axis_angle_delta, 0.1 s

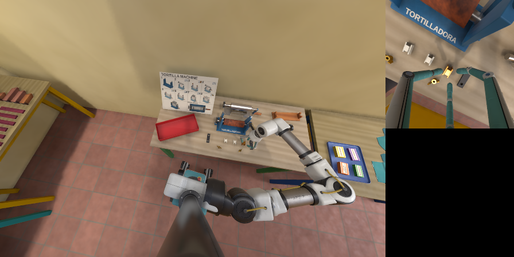R 445 -311 57, 0 1 -100, 11 -99 -1, 41, tips 0 -28 200, 23 13 199, -23 13 199. Base. Camera 82 6 1019, 35 11 -93, 28 -96 -1

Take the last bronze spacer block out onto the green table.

position: 0.2 0.5 5.2; rotation: -0.65 0.68 0.35 0.1; gripper: 4.1; thumb: 0.0 0.0 0.0; index: -0.1 0.0 0.0; middle: 0.0 0.0 0.0
base: 0.0 0.0 0.0
